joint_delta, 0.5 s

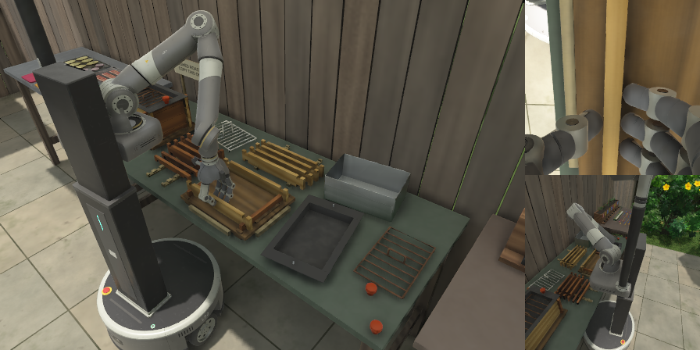R joints 23 59 -58 137 75 56 -159, 142 -341 87, 3 -1 -100, 99 -12 3, 17, tips 0 -22 175, 30 18 178, 0 19 178, -30 19 178. Torso joints 825. Base. Camera -643 -1164 1016, 64 49 -59, 58 -81 -4

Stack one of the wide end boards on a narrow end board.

R489482482506474500515504t500498501i500503500m500502500r500502500 B500500500
